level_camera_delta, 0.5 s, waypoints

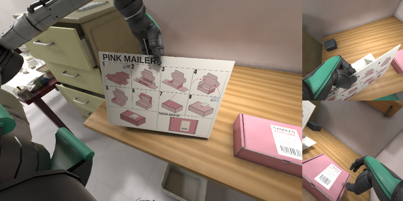R 482 316 151, -7 94 33, 20 -31 93, 40, tips 15 19 124, 23 75 126, 6 74 125, -10 40 66, -21 39 60. L 14 203 386, 23 89 -40, -29 -33 -90, 0, tips 14 -38 124, 22 -51 126, 4 -50 125, -12 -48 121, -27 -49 110. Base. Head 35 39. Camera 508, -5 70 71, 100 7 0

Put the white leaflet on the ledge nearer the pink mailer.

R500500500500500500501t500500500i500499500m500500500r500500500l500500500 L555507475498526500500t502474488i498518493m501506497r501503499l499499500 B500500500
